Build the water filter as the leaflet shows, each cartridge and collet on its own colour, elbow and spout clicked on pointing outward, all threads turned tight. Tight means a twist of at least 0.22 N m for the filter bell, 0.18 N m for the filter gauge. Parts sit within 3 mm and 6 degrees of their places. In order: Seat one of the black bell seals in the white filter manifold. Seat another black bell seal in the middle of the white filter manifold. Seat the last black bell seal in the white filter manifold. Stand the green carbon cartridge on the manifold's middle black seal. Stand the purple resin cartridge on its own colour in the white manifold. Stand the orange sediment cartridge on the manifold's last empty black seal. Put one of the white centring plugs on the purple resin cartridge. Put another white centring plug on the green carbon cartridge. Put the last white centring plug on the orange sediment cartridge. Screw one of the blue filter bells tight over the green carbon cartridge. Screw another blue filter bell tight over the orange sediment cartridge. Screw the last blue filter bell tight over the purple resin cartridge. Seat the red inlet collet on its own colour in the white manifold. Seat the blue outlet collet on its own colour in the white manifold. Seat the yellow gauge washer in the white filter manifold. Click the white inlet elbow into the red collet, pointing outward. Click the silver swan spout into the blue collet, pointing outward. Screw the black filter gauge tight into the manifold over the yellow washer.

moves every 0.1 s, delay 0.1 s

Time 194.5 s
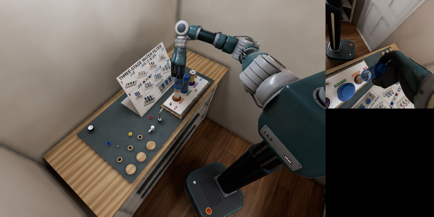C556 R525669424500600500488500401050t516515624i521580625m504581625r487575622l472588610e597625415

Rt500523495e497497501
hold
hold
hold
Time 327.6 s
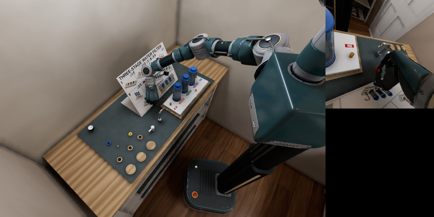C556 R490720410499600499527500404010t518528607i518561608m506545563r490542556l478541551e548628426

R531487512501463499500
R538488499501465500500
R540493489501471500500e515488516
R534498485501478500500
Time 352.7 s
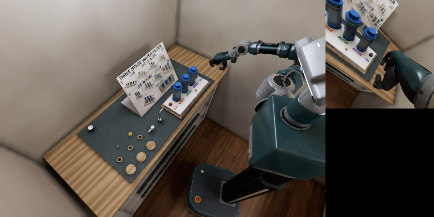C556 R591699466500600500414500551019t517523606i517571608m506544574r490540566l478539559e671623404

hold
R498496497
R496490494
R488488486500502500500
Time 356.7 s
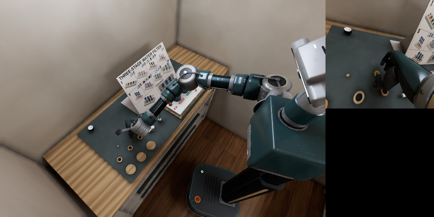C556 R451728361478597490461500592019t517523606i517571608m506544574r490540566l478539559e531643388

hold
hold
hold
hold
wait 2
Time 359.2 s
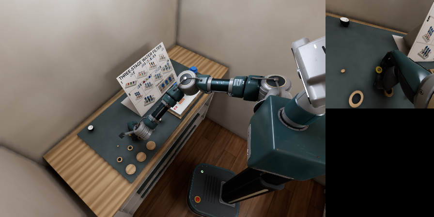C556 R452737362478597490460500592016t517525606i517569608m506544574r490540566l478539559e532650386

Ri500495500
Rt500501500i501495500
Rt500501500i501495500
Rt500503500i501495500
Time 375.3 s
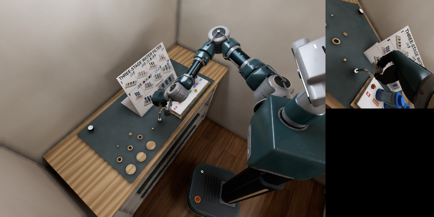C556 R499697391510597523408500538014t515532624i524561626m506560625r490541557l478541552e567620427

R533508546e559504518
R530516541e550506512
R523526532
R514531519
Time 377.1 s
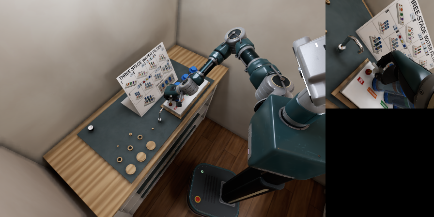C556 R514714412508598521409498541012t514532624i524560625m506560625r490543556l478542551e591626435

R501513497498502502500
R501511498
R500508499
R500505500
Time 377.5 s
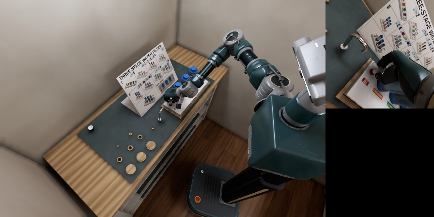C556 R514719412506598518410498543012t513533624i523561626m504559625r490543556l478542551e590629435

hold
R501500499
Rt507535483
hold
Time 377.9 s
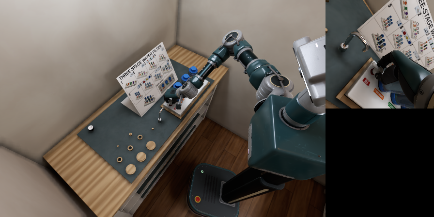C556 R514720412506598518410498543012t513533624i523561626m504559625r490543556l478542551e590629435

hold
R501502499500503500500
R501505499500505500500t506534484i497479491e493500499
R501508499500506500500
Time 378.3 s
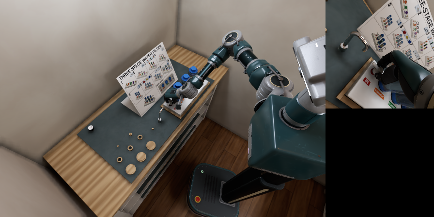C556 R514721412507598518411498546012t514533624i523561626m504559625r490543556l478542551e588629434

R502509499500505500500
R503512499500504499500
R504514499500503499500
R504514499t507535483i499481492
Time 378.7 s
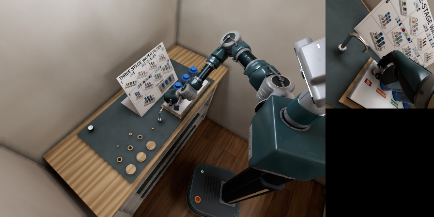C556 R513722411507598518414497551012t513533624i521561625m504559624r490543556l478542551e587630434

hold
hold
R504516499499502498500
R505519498499503498500
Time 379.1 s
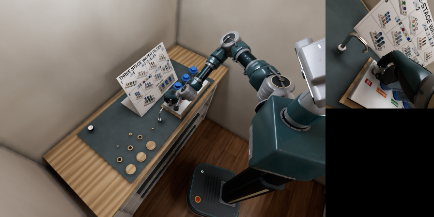C556 R514722411507598518414496551011t512533623i523560625m504559624r490543556l478542551e586630434

hold
R505518499
hold
R505518499499500498500
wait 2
R505509499t506526490i498486495m501487495
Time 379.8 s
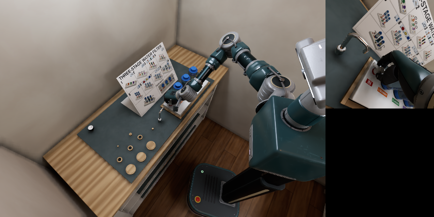C556 R514722411507598519416495554011t511534623i523560625m503560624r490543556l478542551e585631433

R505501499t502509498i499495499m501495499
R504501499t500499500i499500500m500499500
R504501499t499499500i500501500m500501500
Rt499499499m499502499
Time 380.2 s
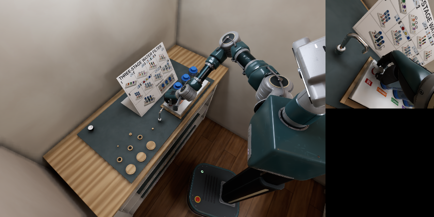C556 R514722411508598518416497554014t512532624i523562626m504561625r490543556l478542551e586630434

Rt499498499i500501499m500502499
Rt500494500i499504499m500505500r500499501l500499501
Rt502494501i499504499m502506500r500498504l500500503
Ri500504500m502505501r500499503l500499504
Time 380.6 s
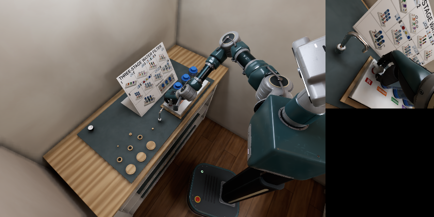C556 R514722411508598518416498554020t511530623i523566625m503564624r490543556l478542551e586630434

R501495498t503498501m502502501r500499507l501498506
R500488498
R499476497t502502500m501500500r500499506l501498505
R497462495499501501500t502510498i500496499m501496498r500500501l500499501e509483503
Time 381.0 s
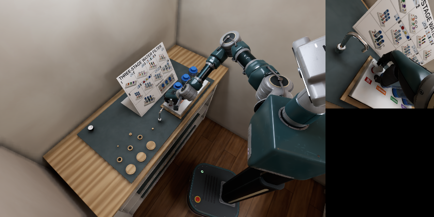C556 R515720411509598517416498554029t514525624i523570625m505569626r490541563l479540557e587630434

R492457487497501502500t502517496i499492498m500493497r500500497l500500498
R484461476495502503500t500498500i500499500m500499500r500500501l500500501
R477470467493503503500t499493502i500501501
R472478462492504504500r500500502l500500502
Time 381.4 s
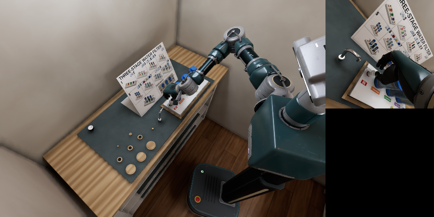C556 R512706407506599514417498555012t516537622i523564624m506564623r490540563l479539557e588624434

R473485463492503504500r500500501
R478493467493503504500e473499492
R485500477494502503500m500501500
R493507488497501502500
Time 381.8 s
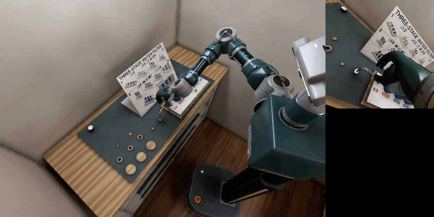C556 R501699392502600503419500559025t515527625i523567625m506567625r490540566l478539559e576623431

R498509495
hold
R501501499
hold
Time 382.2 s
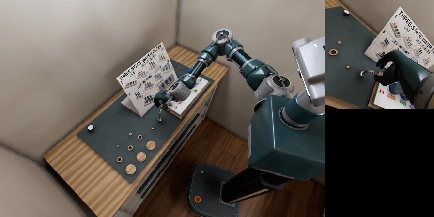C556 R499702389500600500420500560026t515527625i523567625m506567625r490540566l478539559e573625430

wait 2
R501508498
R502516497t500504500i500497500m500498500
R502520497t500506500i500495500m500496500
R501516498
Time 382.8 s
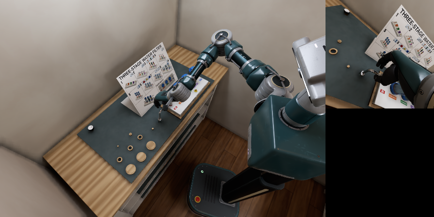C556 R499705389500600500420500560025t515527625i523567625m506567625r490540566l478539559e573626430

R500509498t500505500i500495500m500496500
Rt500505500i500495500m500496500
R500500499t500505500i500495500m500496500
Rt500505500i500495500m500496500
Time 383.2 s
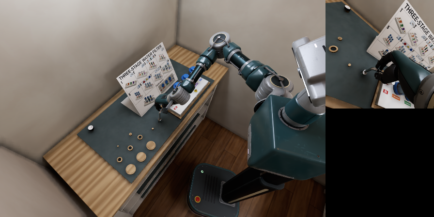C556 R499709389500600500420500560012t515534625i523561626m506562625r490540566l478539559e572629429

Rt500505500i500495500m500496500
Rt500500499i500500499m500496500
Rt501504499i500498499m500499500
Rt501509497i499496499m500499499r500500499l501500499
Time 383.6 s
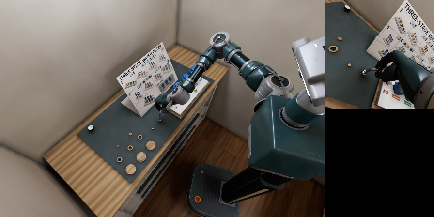C556 R499709389500600500420500560006t514536625i524557626m506559626r490540566l478539559e572629429

Rt501513496i499494498m500498498r500500497l501500497
R501494498t501513496i499493498m500496498
R501485498i499493497m500494497r500500497e503491502
R502470501r500500497l501500498e508483504
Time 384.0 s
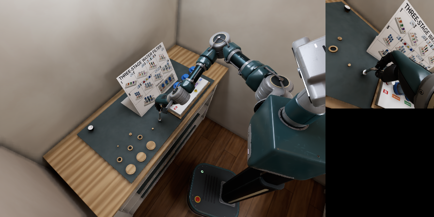C556 R499709389500600500420500560004t514538624i524557626m506559625r490540564l479539557e572628429

R503455504l501500498
R505449514r500500497l500500498
R509453528r500500497l500500498
R513466542
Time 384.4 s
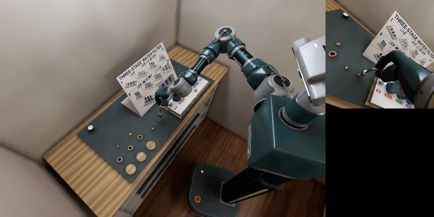C556 R500694391500600500420500560004t514538624i524556625m506558625r491540561l479539555e577621432

R515479551t502512496r500501497l500501498
R516491555e548501506
R516497557e547503504
R516498557r499501499l500501499e542504501
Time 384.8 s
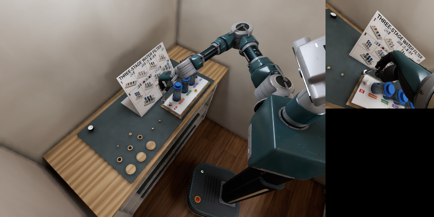C556 R505684411500600500420500560004t514538624i524557625m506558625r491540558l479540553e596619436

R516498557e538504499
R516498557
R516499558r500502499l500501499
R517499558
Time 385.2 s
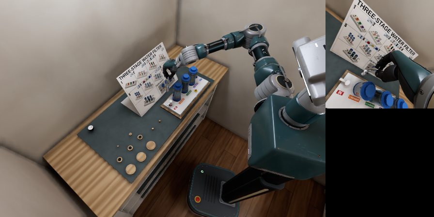C556 R511684434500600500420500560004t514538624i524557625m506558625r490541557l478541552e611621436

R517499557
R520498555
R524498553
R532498548
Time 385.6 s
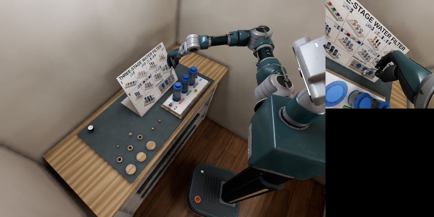C556 R518684457500600500420500560004t515538624i524557625m506558625r490543556l478542551e619622435

R541498542
R550498531
R556499522e540509485
R559499514e542512483
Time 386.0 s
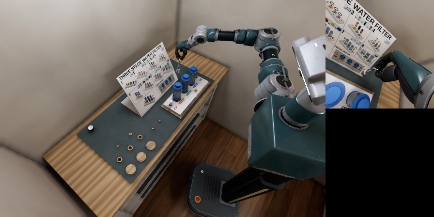C556 R533683475500600500420500560004t515538624i524557625m506558624r490543556l478542551e630624432

R559500509e542513480
R553508506e535511481
R542520504
R526527502500500500500t503512496m499495498
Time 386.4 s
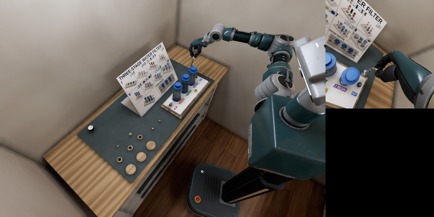C556 R556684480500600500420500560004t515538624i524557625m506558624r490543556l478542551e646629425

R512525501
R503516500
hold
hold
